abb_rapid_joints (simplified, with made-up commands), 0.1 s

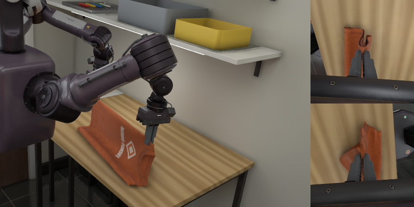R joints -28 130 31 121 -69 33 68, 391 -282 154, -11 2 -99, -97 22 11, 4. L joints 126 23 -123 96 -73 35 54, 481 128 154, -10 3 -99, 97 -22 -11, 3. Torso joints 650. Base. Camera -406 -981 722, 70 61 -37, 68 -72 10
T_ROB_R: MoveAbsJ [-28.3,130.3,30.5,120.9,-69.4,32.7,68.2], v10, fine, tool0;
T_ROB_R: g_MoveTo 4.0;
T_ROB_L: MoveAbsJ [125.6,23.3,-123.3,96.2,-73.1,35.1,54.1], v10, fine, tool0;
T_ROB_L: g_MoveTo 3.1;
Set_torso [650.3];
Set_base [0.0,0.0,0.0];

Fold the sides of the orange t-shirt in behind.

T_ROB_R: MoveAbsJ [-25.5,129.5,30.9,122.8,-71.5,35.1,68.6], v150, fine, tool0;
T_ROB_R: g_MoveTo 1.8;
T_ROB_L: MoveAbsJ [129.1,23.7,-124.7,99.1,-72.6,38.1,55.3], v150, fine, tool0;
T_ROB_L: g_MoveTo 1.2;
Set_torso [649.0];
Set_base [-0.1,0.0,0.0];
